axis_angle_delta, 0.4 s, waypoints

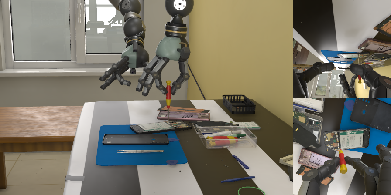R 436 110 809, -10 3 -99, -94 -33 8, 6, tips 0 -12 144, 23 78 145, 0 11 146, -23 78 145. L 348 270 788, 0 -71 -71, 100 0 0, 29, tips 0 24 129, 23 -102 129, 0 -23 131, -23 -103 129. Base. Camera 321 -1054 1051, 4 97 -22, 100 -4 0

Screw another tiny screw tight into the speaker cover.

right position: -1.0 -0.4 0.1; rotation: 0.00 0.00 1.00 22.5; gripper: 0.0; thumb: 0.0 1.8 -0.8; index: 0.0 0.1 0.0; middle: 0.0 -2.9 -1.6; ring: 0.0 0.0 0.0
left position: 0.0 0.0 0.0; rotation: 0.95 0.30 0.01 0.7; gripper: 3.0; thumb: 0.0 0.0 0.0; index: 0.0 0.1 0.1; middle: 0.0 0.0 0.0; ring: 0.0 0.0 0.0
base: 0.0 0.0 -0.1
